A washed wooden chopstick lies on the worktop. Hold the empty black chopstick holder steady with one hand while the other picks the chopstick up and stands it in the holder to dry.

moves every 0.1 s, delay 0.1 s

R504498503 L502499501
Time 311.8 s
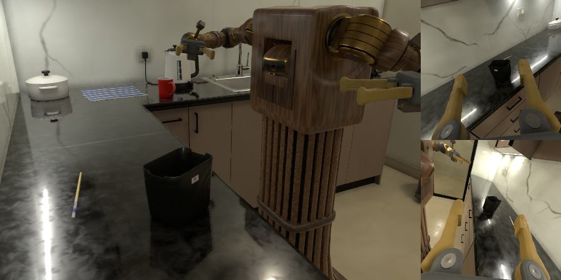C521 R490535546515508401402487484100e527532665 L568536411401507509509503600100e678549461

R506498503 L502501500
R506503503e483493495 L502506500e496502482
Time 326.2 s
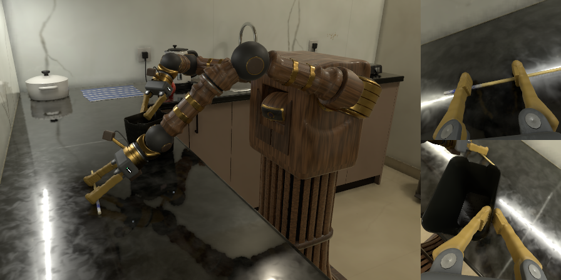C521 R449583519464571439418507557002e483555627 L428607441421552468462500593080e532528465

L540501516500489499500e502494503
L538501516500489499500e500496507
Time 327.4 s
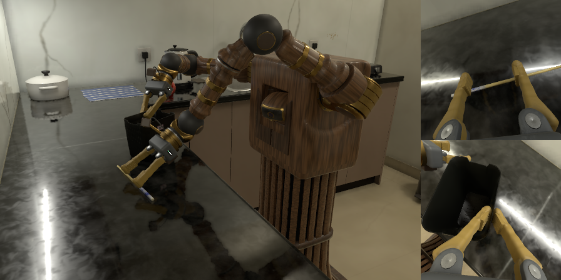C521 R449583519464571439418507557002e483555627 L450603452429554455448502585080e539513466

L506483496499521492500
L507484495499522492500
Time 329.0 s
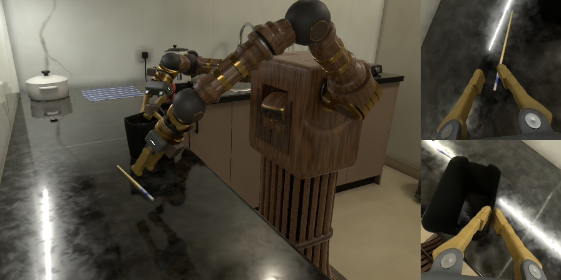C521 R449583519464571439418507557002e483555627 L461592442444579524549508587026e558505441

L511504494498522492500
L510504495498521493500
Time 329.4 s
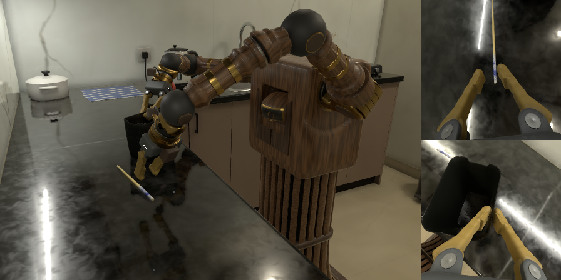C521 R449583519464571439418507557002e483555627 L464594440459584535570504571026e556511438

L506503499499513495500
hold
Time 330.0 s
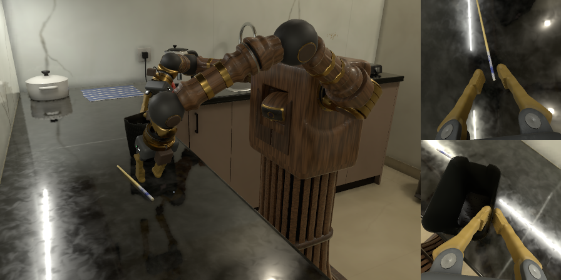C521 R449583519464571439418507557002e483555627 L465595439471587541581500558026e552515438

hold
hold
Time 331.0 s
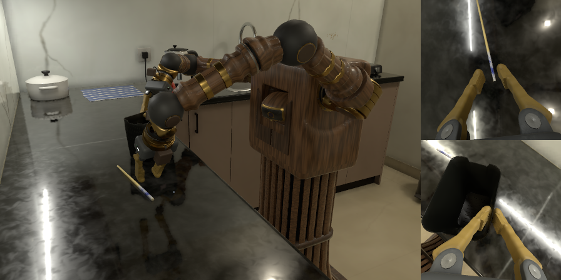C521 R449583519464571439418507557002e483555627 L465595439471587541581500558026e551516438

L498524505
L498526506
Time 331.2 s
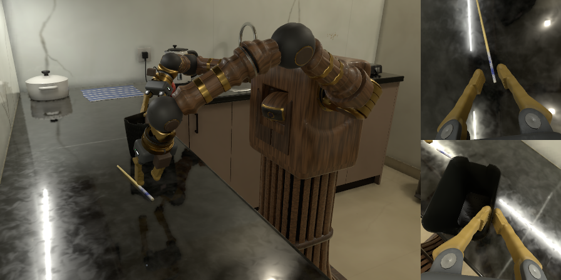C521 R449583519464571439418507557002e483555627 L464599440471587541582500558026e550517438

L499524505
L499521505
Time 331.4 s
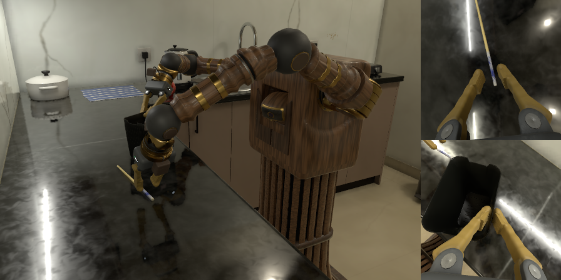C521 R449583519464571439418507557002e483555627 L463603440472587541582500557026e549520438

L500517504
L501512504
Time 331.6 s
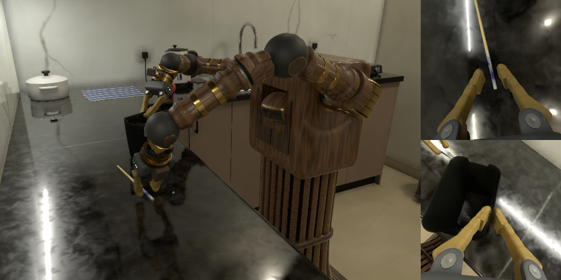C521 R449583519464571439418507557002e483555627 L463607441472587541582500557026e547522438

L502507502
L502505502500500500490
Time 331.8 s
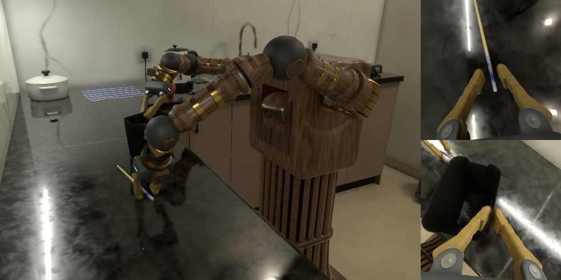C521 R449583519464571439418507557002e483555627 L463608441471587541582500557026e547523438

R501500500 L502505502500500500490
L502505502500500500490
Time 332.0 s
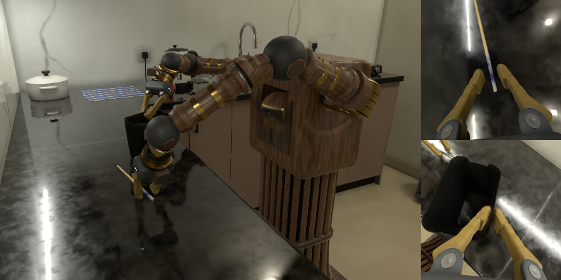C521 R449583519464571439418507557002e483555627 L463608441471587541582500557025e547523438

L502504501500500500486
L502504501
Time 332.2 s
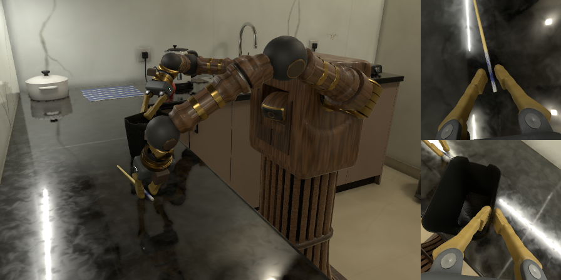C521 R449583519464571439418507557002e483555627 L463608441471587541582500557016e547523438

hold
hold
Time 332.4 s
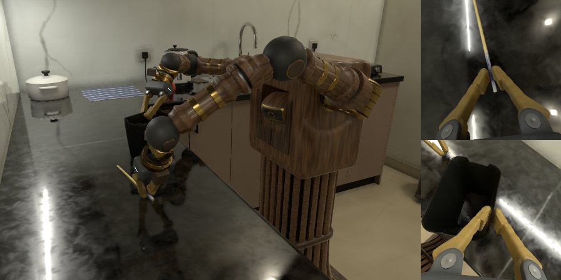C521 R449583519464571439418507557002e483555627 L463609441471587541582500557006e547524438

hold
hold
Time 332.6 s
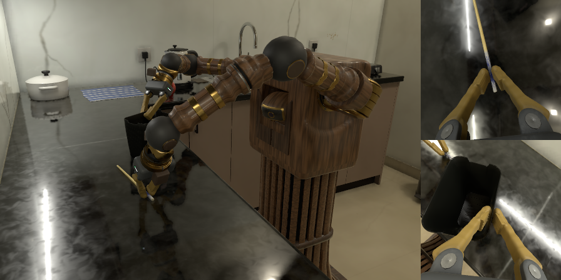C521 R449583519464571439418507557002e483555627 L463609441471587541582500557005e547524438

hold
L502494501
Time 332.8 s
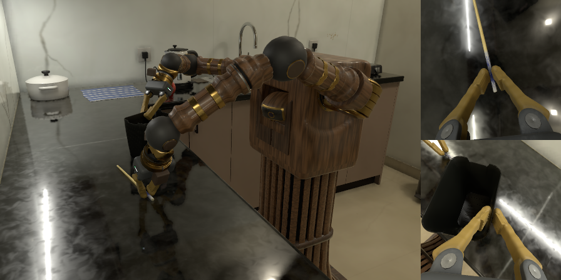C521 R449583519464571439418507557002e483555627 L463609441471587541582500557005e547524438

L502483502
L502468503
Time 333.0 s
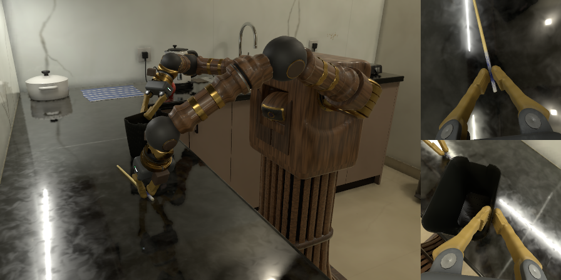C521 R449583519464571439418507557002e483555627 L463608441472587541582500557005e547523438

L503455504
L504445505497501501500
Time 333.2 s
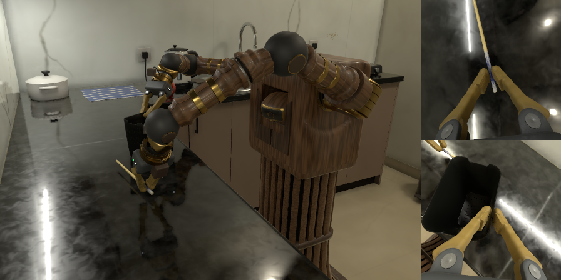C521 R449583519464571439418507557002e483555627 L463603442471587541582500557005e547521438

L504439507494502502500
L505434510488504504500
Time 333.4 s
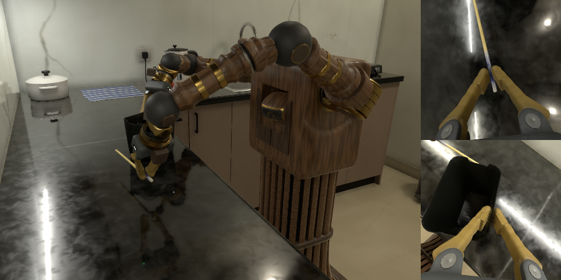C521 R449583519464571439418507557002e483555627 L463594442471587540582501557005e549516440

L505433513483506505500
L506435515480507506500e506472534
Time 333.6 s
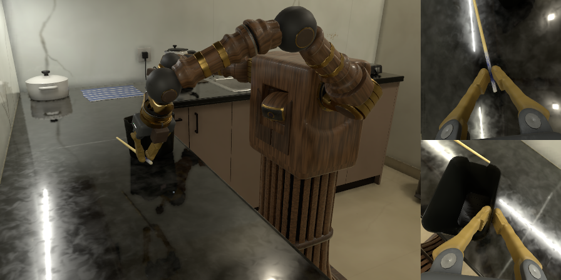C521 R449583519464571439418507557002e483555627 L463585444470588536583505555005e552509444

L507438517478507506500e506475536
L507443519478507506500
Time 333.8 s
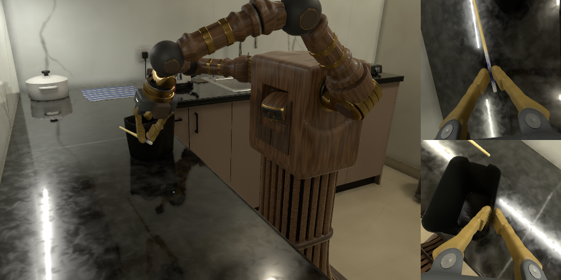C521 R449583519464571439418507557002e483555627 L464572447468591525585517549005e556501450

L508447521478507506500
L508452523478507507500
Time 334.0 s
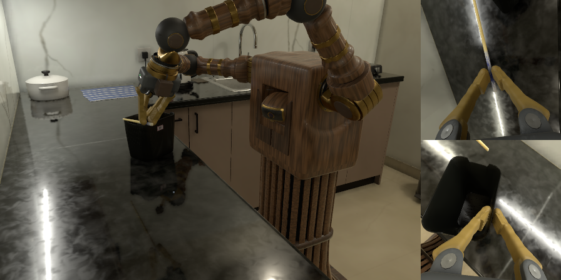C521 R449583519464571439418507557002e483556627 L465564449466593517586523545005e560495457

L508456524478507507500
L508460526478508507500
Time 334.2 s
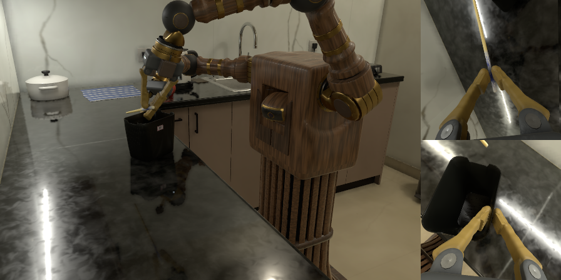C521 R449583519464571439418507557002e483556627 L466554453462592504587534536005e563490465

L508464527478508506500
L509468528478508506500
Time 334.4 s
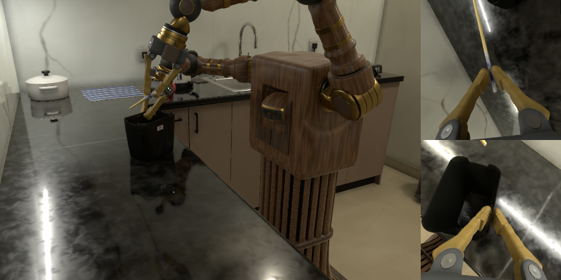C521 R449583519464571439418507557002e483556627 L467549456459591496587540529005e567486473

L509471528478507506500e505497536
L510475528478507507500e505498529
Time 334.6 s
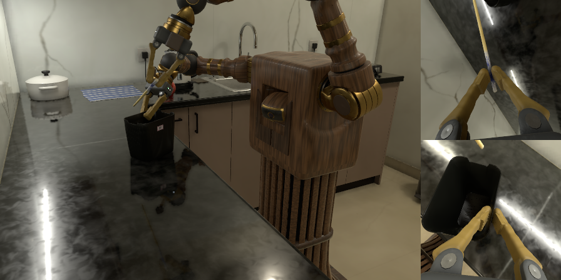C521 R449583519464571439418507557002e483556627 L468544461456589486587546520005e571483481

L509478528478507507500e505499523
L509481529479507507500e504501521
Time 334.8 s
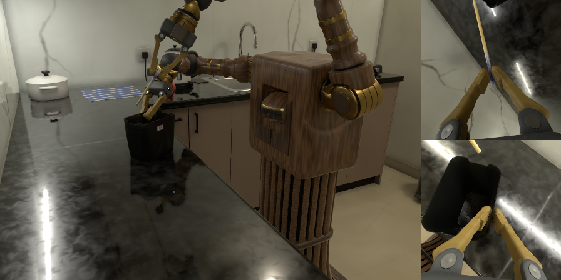C521 R449583519464571439418507557002e483555627 L469539466452585477585551510005e575482488

L509483529479508506500e502502515
L509487528478508506500e499501500
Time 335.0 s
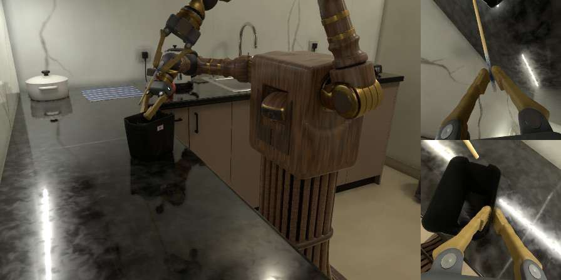C521 R449583519464571439418507557002e483555627 L470535472446577467583556497005e578481493

L508489527478508506500e495500488
L508482527478508509500e495499486
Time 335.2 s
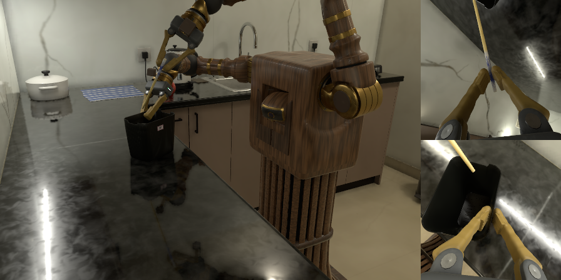C521 R449583519464571439418507557002e483556627 L471536476444572460582556486005e581480496

L509480526478508510500e494500489
L508483524478507510500e491502494
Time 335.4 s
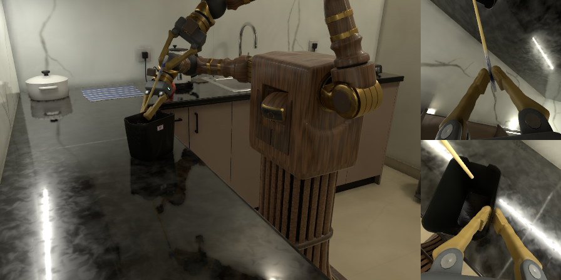C521 R449583519464571439418507557002e483555627 L472535480439565454579556476005e582480494

L507485521479507509500e489503498
L506488518481506508500e488504500
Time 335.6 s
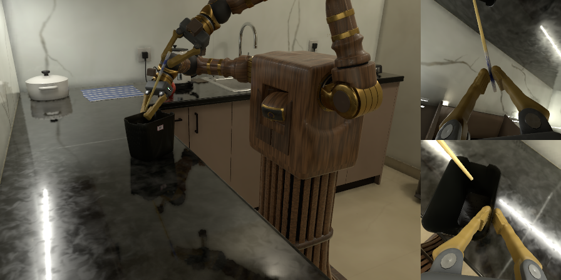C521 R449583519464571439418507557002e483555627 L473533484435556449575556465005e583479493

L506490515485505506500e487504501
L505492510490503505500e487504500
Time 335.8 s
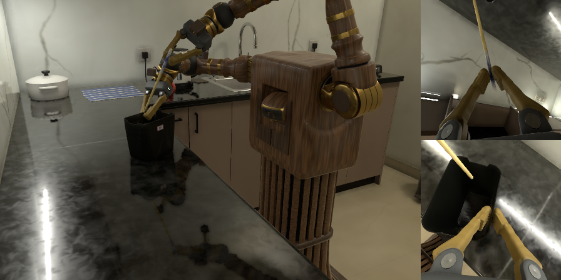C521 R449583519464571439418507557002e483555627 L474532487431548446572555457005e583479493

hold
hold
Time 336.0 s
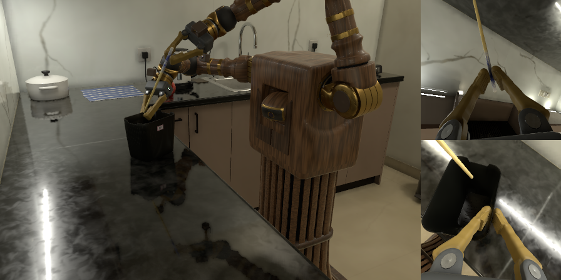C521 R449583519464571439418507557002e483555627 L474532488429544445570554453005e583479494

hold
hold
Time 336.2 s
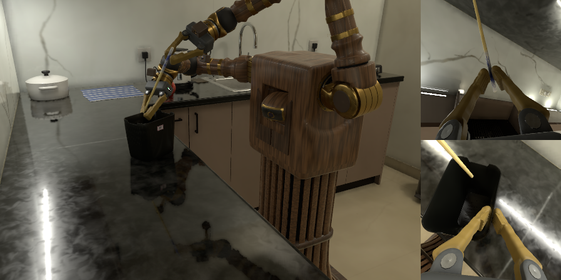C521 R449583519464571439418507557002e483555627 L474532488429543445569554452005e583479494

hold
hold
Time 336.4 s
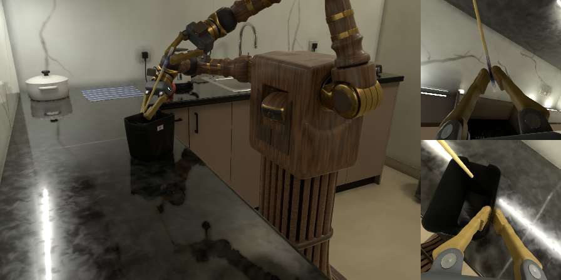C521 R449583519464571439418507557002e483555627 L474532488429543445569554452005e583479494

L503493501
L503491501
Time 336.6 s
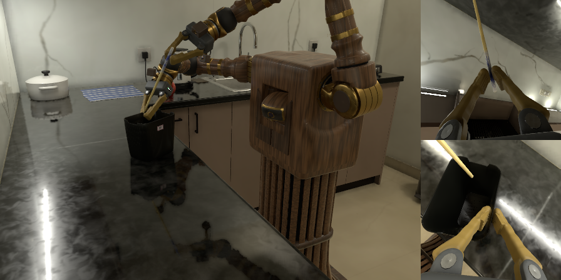C521 R449583519464571439418507557002e483555627 L474532488429543445569554452005e583479494

L504490501
L504490501
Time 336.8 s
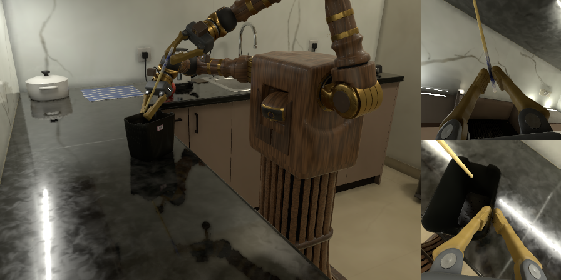C521 R449583519464571439418507557002e483555627 L474532488429543445570554452005e583479494

hold
hold
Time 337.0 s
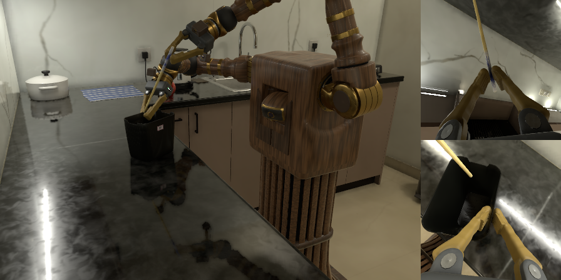C521 R449583519464571439418507557002e483555627 L475531488429544445570554452005e583479494

L500504503498501502500e478506490
L497517504e467510484
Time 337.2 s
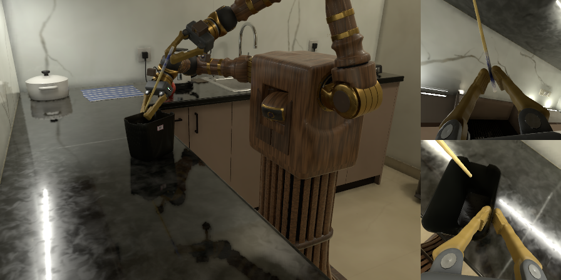C521 R449583519464571439418507557002e483555627 L475531488429544445570554452005e583479494

L493536506498501500500e451517477
L489551505499501499500e440524474
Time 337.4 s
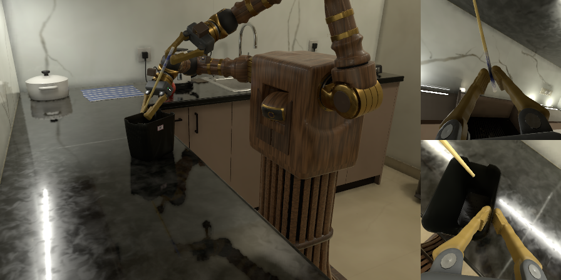C521 R449583519464571439418507557002e483555627 L474534489428541445568554451005e582479492

L488553506e438529474
L489551506e439532476
